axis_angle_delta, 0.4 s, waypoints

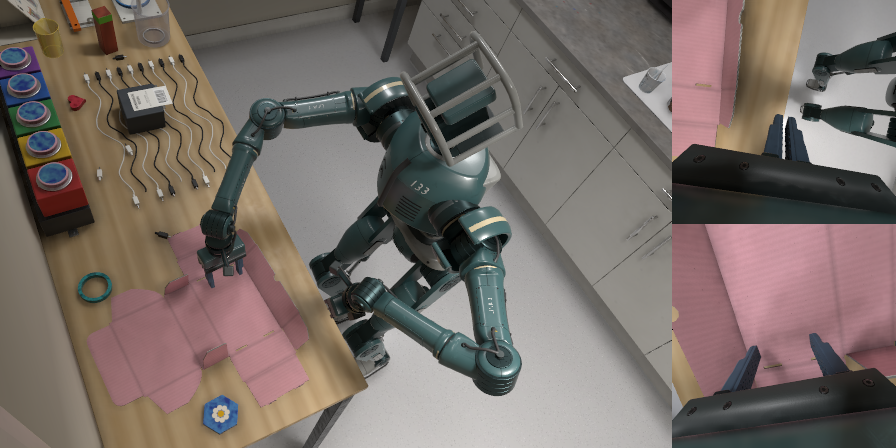R 551 -45 36, -4 17 -98, 99 11 -2, 69. L 333 162 106, 1 -34 -94, -100 -2 0, 6. Base. Camera 801 602 1415, -36 -42 -83, -89 43 17

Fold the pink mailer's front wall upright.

right position: -0.4 0.0 -2.5; rotation: 0.99 -0.09 -0.06 1.5; gripper: 7.0
left position: 0.0 0.0 0.0; rotation: -0.79 -0.53 -0.30 0.2; gripper: 0.0
base: 0.0 0.0 0.0
